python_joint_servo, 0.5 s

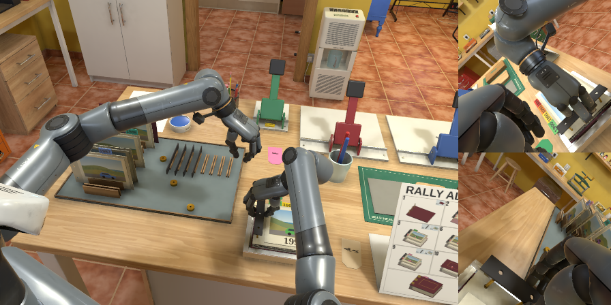R joints 59 37 -34 73 99 -94 -71, 616 -103 98, 2 8 -100, -36 93 7, 20, tips 16 29 124, 25 65 124, 6 66 125, -14 42 56. L joints 89 38 -62 69 105 -71 -28, 669 -5 228, 1 4 -100, -25 97 3, 12, tips 17 -33 123, 25 -61 124, 6 -61 124, -13 -40 67. Torso joints 554. Base. Camera 12 -329 870, 66 37 -65, 50 -86 3
right.servo_j([1.028, 0.641, -0.595, 1.274, 1.732, -1.633, -1.244])
right.gripper.move(0.020)
right.move_thumb(0.016, 0.029, 0.124)
right.move_index(0.025, 0.065, 0.124)
right.move_middle(0.006, 0.066, 0.125)
right.move_ring(-0.014, 0.042, 0.056)
left.servo_j([1.545, 0.667, -1.076, 1.211, 1.834, -1.231, -0.482])
left.gripper.move(0.012)
left.move_thumb(0.017, -0.033, 0.123)
left.move_index(0.025, -0.061, 0.124)
left.move_middle(0.006, -0.061, 0.124)
left.move_ring(-0.013, -0.040, 0.067)
torso.move(0.554)
base.move(0.000, 0.000, 0.000)

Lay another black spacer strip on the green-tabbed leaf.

right.servo_j([1.012, 0.639, -0.598, 1.276, 1.721, -1.615, -1.253])
right.gripper.move(0.005)
right.move_thumb(0.018, 0.040, 0.121)
right.move_index(0.025, 0.061, 0.123)
right.move_middle(0.006, 0.061, 0.123)
right.move_ring(-0.013, 0.042, 0.056)
